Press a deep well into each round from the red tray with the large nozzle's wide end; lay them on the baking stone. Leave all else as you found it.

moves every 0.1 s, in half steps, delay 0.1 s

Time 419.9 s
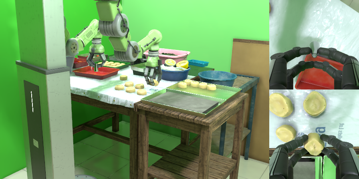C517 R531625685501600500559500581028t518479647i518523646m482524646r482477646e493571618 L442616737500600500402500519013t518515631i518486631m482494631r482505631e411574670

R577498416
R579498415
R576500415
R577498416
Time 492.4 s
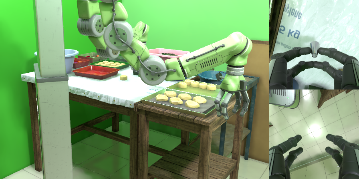C517 R591611524500600500587500549060t518462647i518538647m482538647r482462647e517571525 L506617716501600499402501519013t518515631i518486631m482494631r482505631e467571651

L434506582
L434514582
L438526578
L451542561
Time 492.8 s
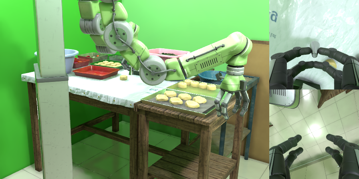C517 R591611524500600500587500549060t518462647i518538647m482538647r482462647e517571525 L492622733500600499402501519013t518515631i518486631m482494631r482505631e464567661

L466554542
L481554520
L495546503
L501532497
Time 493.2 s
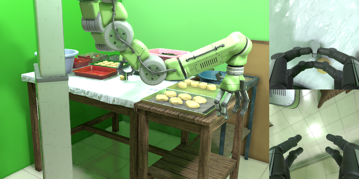C517 R591611524500600500587500549060t518462647i518538647m482538647r482462647e517571525 L489633738500600499402500519013t518515631i518486631m482494631r482505631e463567665

L501520497
L499508498
hold
hold
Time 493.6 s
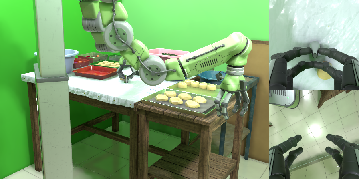C517 R591611524500600500587500549060t518462647i518538647m482538647r482462647e517571525 L489635738500600500402500519013t518515631i518486631m482494631r482505631e463567665

hold
Lt500494497i500510494m500508495r500491495
Lt500498499i500503498m500503498r500497498
Lt500501500i500499500m500499500r500501500
Lt500502500
L499500498t500502500i500498500m500498500r500502500
Lt500503500i500497500m500498500r500502500
Lt500505500i500494500m500493500r500507500
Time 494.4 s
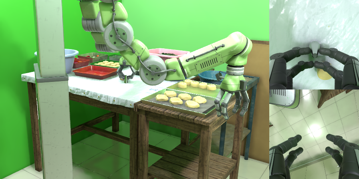C517 R591611524500600500587500549060t518462647i518538647m482538647r482462647e517571525 L489635737500600500402500519017t518518631i518485631m482492631r482507631e463567665

Lt500505500i500493500m500488500r500512500
Lt500502500i500497500
Lt500499500
hold
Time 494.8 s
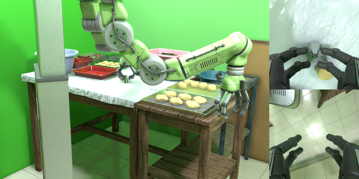C517 R591611524500600500587500549060t518462647i518538647m482538647r482462647e517571525 L489635737500600500402500519027t518522631i518479631m482482631r482518631e463567665

hold
L499494498t500501500i500499500m500498500r500502500
L499480498t500506500i500493500m500493500r500507500
L499462498t500507500m500492500r500508500
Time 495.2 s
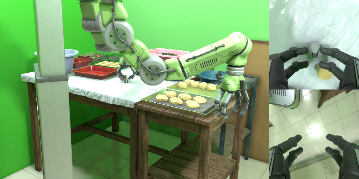C517 R591611524500600500587500549060t518462647i518538647m482538647r482462647e517571525 L489633737500600500402500519028t518522631i518478631m482478631r482521631e463567665

L499440498t500506500i500494500
L497428495
L492424482
L488428466
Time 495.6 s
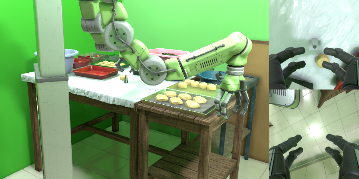C517 R591611524500600500587500549060t518462647i518538647m482538647r482462647e517571525 L488618735500600500402500519040t518528631i518472631m482472631r482528631e463566663

L480436443
L475448429
L477464437
L485478456
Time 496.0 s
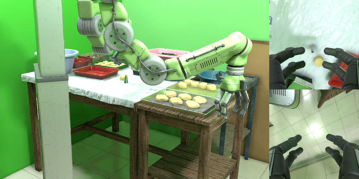C517 R591611524500600500587500549060t518462647i518538647m482538647r482462647e517571525 L484608724501600501402500519040t518528631i518472631m482472631r482528631e459569654

L492490477
hold
hold
hold
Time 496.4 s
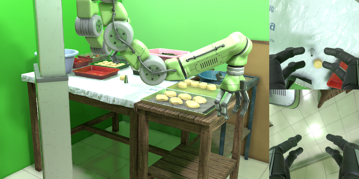C517 R591611524500600500587500549060t518462647i518538647m482538647r482462647e517571525 L483607721500600500402500519040t518528631i518472631m482472631r482528631e459568652

hold
hold
L498498496
L498498496
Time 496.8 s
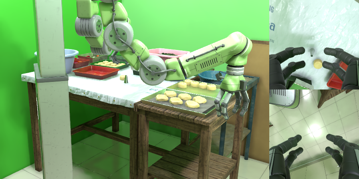C517 R591611524500600500587500549060t518462647i518538647m482538647r482462647e517571525 L483607721500600500402500519040t518528631i518472631m482472631r482528631e459568652

L498498496
hold
hold
hold
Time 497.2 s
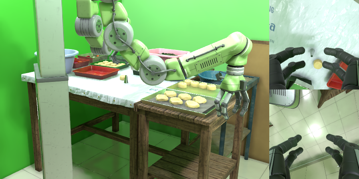C517 R591611524500600500587500549060t518462647i518538647m482538647r482462647e517571525 L483607721500600500402500519040t518528631i518472631m482472631r482528631e459568652

hold
hold
hold
hold
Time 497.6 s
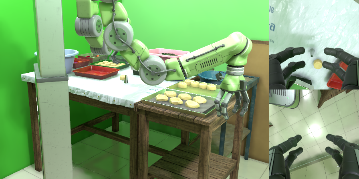C517 R591611524500600500587500549060t518462647i518538647m482538647r482462647e517571525 L483607721500600500402500519040t518528631i518472631m482472631r482528631e459568652

done
